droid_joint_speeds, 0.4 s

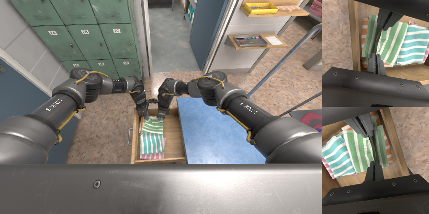R joints 69 -6 -118 52 -52 12 71, 495 9 793, -16 18 -97, 98 -12 -19, 3. L joints 71 7 -119 58 -51 15 51, 505 93 794, -21 -18 -96, -97 12 19, 3. Torso joints 865. Base. Head 0 58. Camera 119 0 1546, 53 0 -85, 0 -100 0

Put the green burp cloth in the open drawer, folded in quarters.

[0.00, 0.00, 0.01, 0.01, 0.00, -0.01, 0.01, 0.88, 0.00, 0.00, 0.00, 0.00, 0.00, 0.00, 0.00, 0.88, 0.000, 0.000, 0.000, 0.000, 0.00, 0.00]
